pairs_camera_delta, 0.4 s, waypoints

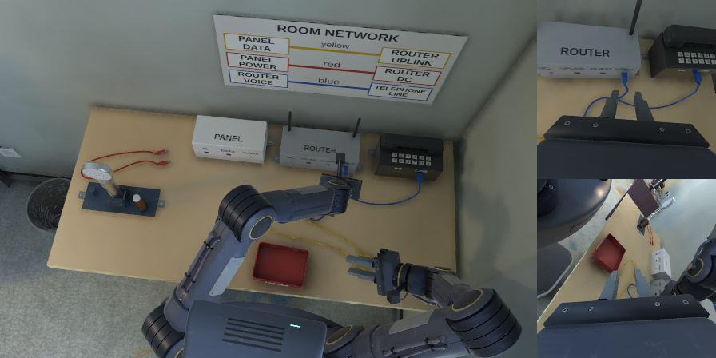R 214 221 1292, -82 -11 56, -18 -88 -43, 29. L 219 1 1466, 24 -20 95, 96 18 -21, 29. Base. Camera 1471, -1 -39 -92

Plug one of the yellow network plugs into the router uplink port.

R: position x=+42 y=+11 z=+26 rotation rx=-21.5 ry=+11.2 rz=+11.0 | L: position x=-31 y=+19 z=-64 rotation rx=-9.2 ry=+17.2 rz=+9.7 | base forward=+0 left=+0 turn_left=+0.0
